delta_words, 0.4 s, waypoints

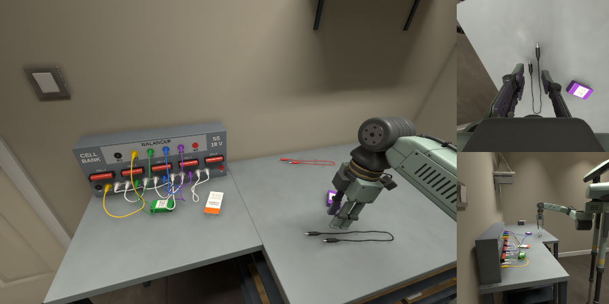R 290 414 343, -9 100 0, 4 0 100, 33. Base. Camera 518, 0 53 85, 100 0 0

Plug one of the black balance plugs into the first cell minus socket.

R right 25 down 31 near 7 ccw 6 tipright 1 open 5 B500500500
